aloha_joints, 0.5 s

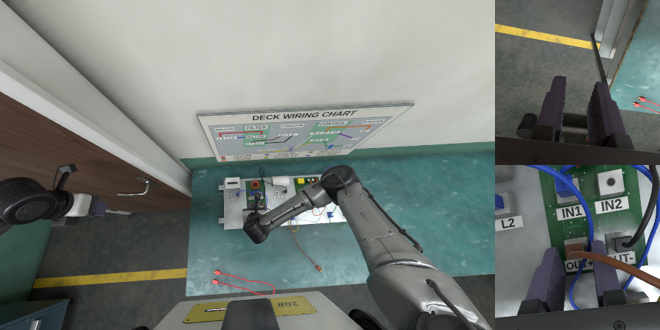R joints 53 15 -125 107 9 -84 123, 304 -35 53, 53 0 -85, 0 -100 0, 28. L joints 57 97 -75 132 81 -74 36, 300 450 337, 0 0 -100, 0 -100 0, 24. Torso joints 608. Base. Head -4 69. Camera 216 -4 851, 36 -2 -93, -6 -100 0
[1.001, 1.699, -1.310, 2.300, 1.415, -1.296, 0.635, 0.26, 0.921, 0.255, -2.187, 1.869, 0.155, -1.458, 2.154, 0.30, 0.608, 0.000, 0.000, 0.000, -0.063, 1.201]

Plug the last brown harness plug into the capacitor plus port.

[1.000, 1.698, -1.310, 2.300, 1.414, -1.295, 0.636, 0.26, 0.956, 0.273, -2.187, 2.004, 0.191, -1.536, 2.158, 0.30, 0.609, 0.000, 0.000, 0.000, -0.063, 1.201]
